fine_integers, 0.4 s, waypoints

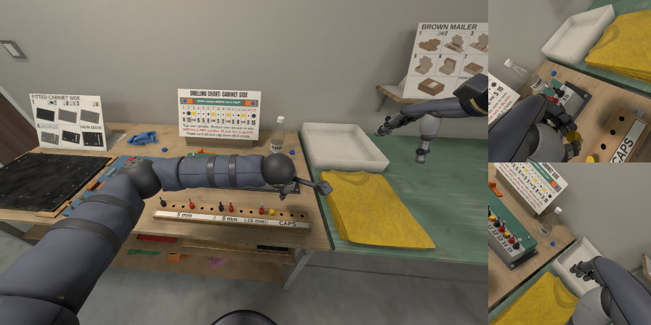R 480 -401 337, 0 0 -100, 98 17 0, 96, tips 15 -12 123, 21 106 124, 4 106 125, -13 107 122, -28 104 102. L 474 -136 141, 1 0 -100, -89 46 -1, 13, tips 15 -33 124, 21 -61 126, 4 -61 125, -12 -55 122, -28 -57 109. Base. Camera 134 -1 581, 75 0 -66, -1 -100 0
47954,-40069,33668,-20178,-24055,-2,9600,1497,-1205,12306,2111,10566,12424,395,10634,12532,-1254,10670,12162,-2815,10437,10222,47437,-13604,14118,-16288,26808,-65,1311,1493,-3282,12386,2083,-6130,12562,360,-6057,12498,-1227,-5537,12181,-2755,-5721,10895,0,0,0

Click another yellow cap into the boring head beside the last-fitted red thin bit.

47989,-39997,33661,-20176,-24054,11,9600,1492,-1200,12307,2112,10562,12425,393,10631,12533,-1256,10666,12164,-2816,10434,10224,53756,-6857,16069,-16299,26825,-36,33,1694,-5077,11792,2006,-4958,12181,391,-5497,12234,-1227,-5553,12178,-2747,-5776,10896,3,0,0
